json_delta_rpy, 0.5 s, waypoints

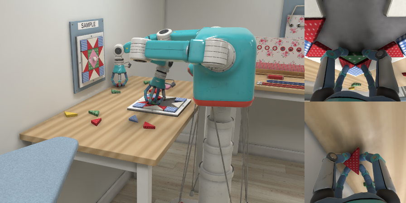R 613 -377 18, -1 0 -100, -26 96 0, 29, tips 0 -24 123, 18 0 121, 0 19 121, -23 0 122. L 343 -56 30, 25 17 -96, -96 19 -21, 47, tips 0 30 123, 30 0 123, 0 -31 123, -30 0 123. Base. Camera 44 1485 535, 18 -93 -31, -98 -19 1

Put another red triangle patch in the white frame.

{"right": {"position": {"x": -41.7, "y": 30.7, "z": 34.3}, "rotation": {"roll": 0.0, "pitch": 0.1, "yaw": 18.3}, "grip": 0.11, "thumb": {"thumb_x": 0.0, "thumb_y": 23.8, "thumb_z": -12.8}, "index": {"index_x": -24.0, "index_y": -2.5, "index_z": -13.9}, "middle": {"middle_x": -2.5, "middle_y": -25.0, "middle_z": -14.9}, "ring": {"ring_x": 33.0, "ring_y": -2.0, "ring_z": -20.0}}, "left": {"position": {"x": 3.7, "y": 2.9, "z": 9.6}, "rotation": {"roll": -1.5, "pitch": 2.2, "yaw": 0.3}, "thumb": {"thumb_x": 0.0, "thumb_y": 0.0, "thumb_z": 0.1}, "index": {"index_x": 0.3, "index_y": 0.0, "index_z": 0.1}, "middle": {"middle_x": 0.0, "middle_y": -0.4, "middle_z": 0.2}, "ring": {"ring_x": 0.1, "ring_y": 0.0, "ring_z": 0.1}}}
